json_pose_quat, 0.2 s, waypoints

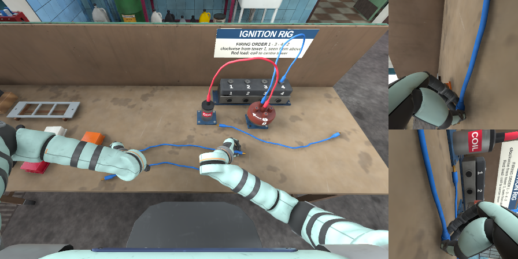R 378 -170 16, 2 -64 -77, 98 -14 14, 7, tips 12 28 104, 17 49 106, 3 47 105. L 355 320 16, -9 63 -77, -94 -30 -14, 7, tips 12 -29 104, 17 -50 106, 3 -48 106. Base. Head 0 52. Camera 117 1 585, 54 0 -84, 0 -100 0
{"right": {"position": [0.378, -0.170, 0.016], "rotation": [0.269, 0.727, 0.597, -0.206], "gripper": 0.007, "thumb": [0.012, 0.028, 0.104], "index": [0.017, 0.049, 0.106], "middle": [0.003, 0.047, 0.105]}, "left": {"position": [0.355, 0.320, 0.016], "rotation": [0.248, -0.774, 0.535, 0.230], "gripper": 0.007, "thumb": [0.012, -0.029, 0.104], "index": [0.017, -0.050, 0.106], "middle": [0.003, -0.048, 0.106]}, "base": [0.000, 0.000, 0.000], "head": [0.000, 0.902]}

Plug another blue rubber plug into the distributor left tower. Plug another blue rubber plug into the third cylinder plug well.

{"right": {"position": [0.388, -0.180, 0.066], "rotation": [0.210, 0.772, 0.587, -0.124], "gripper": 0.000, "thumb": [0.014, 0.041, 0.100], "index": [0.017, 0.040, 0.103], "middle": [0.004, 0.043, 0.104]}, "left": {"position": [0.365, 0.280, 0.066], "rotation": [0.173, -0.790, 0.566, 0.158], "gripper": 0.000, "thumb": [0.014, -0.040, 0.100], "index": [0.018, -0.039, 0.102], "middle": [0.004, -0.043, 0.103]}, "head": [-0.002, 0.900]}
